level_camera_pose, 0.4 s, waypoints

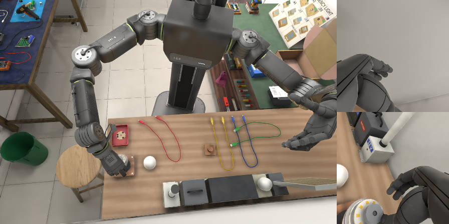R -147 761 163, 0 100 -1, 69 -1 -73, 32, tips 11 17 104, 20 61 105, 5 62 105, -9 33 55, -18 33 50. L 280 335 170, -99 -10 7, 10 -33 94, 81, tips 13 10 103, 18 -89 104, 3 -89 105, -11 -90 102, -24 -88 86. Base. Camera 898, 5 88 48, 100 -6 0
R463690291500600499569499427032t500500500i500500500m500500500r500500500l500500500 L570584292401490507510467594081t500500500i500500500m500500500r500500500l500500500 B500500500

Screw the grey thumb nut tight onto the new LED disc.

R462690294500600499569499427038t503494500 L570584293401490507510467594081
